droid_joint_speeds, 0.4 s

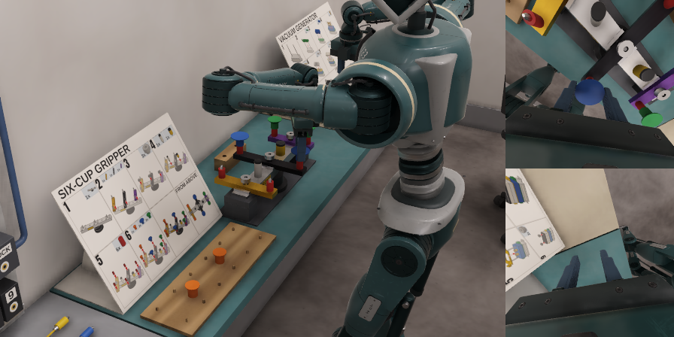R joints 69 93 -75 121 -92 84 -52, 325 -419 172, 0 -1 -100, -98 17 0, 39. L joints 90 15 -103 120 -97 79 -45, 294 0 134, 0 0 -100, 50 -87 0, 48. Torso joints 484. Base. Camera -351 1486 1027, 40 -76 -50, -88 -47 0

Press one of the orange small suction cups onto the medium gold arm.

[0.00, 0.00, 0.00, 0.00, 0.00, 0.00, 0.00, 0.65, 0.00, 0.00, 0.00, 0.00, 0.00, 0.00, 0.00, 0.46, 0.000, 0.000, 0.000, 0.000]
